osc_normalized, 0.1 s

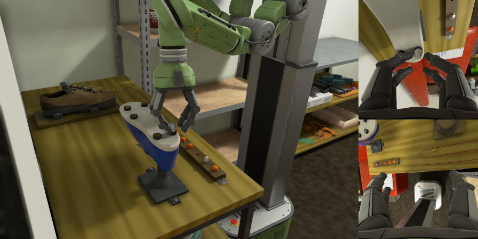R 344 -163 268, 37 32 -87, 0 -94 -34, 126, tips 18 -74 147, 18 74 147, -18 74 147, -18 -74 147. L 589 343 203, 5 17 -98, -97 24 -1, 22, tips 18 19 146, 18 -19 147, -18 -19 147, -18 19 146. Base. Camera 872 878 538, -43 -77 -47, -88 47 2

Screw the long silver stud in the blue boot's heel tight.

[0.000, 0.000, 0.000, 0.000, 0.000, 0.000, -1.00, 0.000, 0.000, 0.000, 0.000, 0.000, 0.000, 0.000, 0.000, 0.000, 0.000, 0.000, 0.000, -0.018, -0.002, -0.002, 0.003, -0.005, 0.327, 0.65, 0.000, 0.000, 0.000, 0.000, 0.000, 0.000, 0.000, 0.000, 0.000, 0.000, 0.000, 0.000, 0.000, 0.000, 0.000]
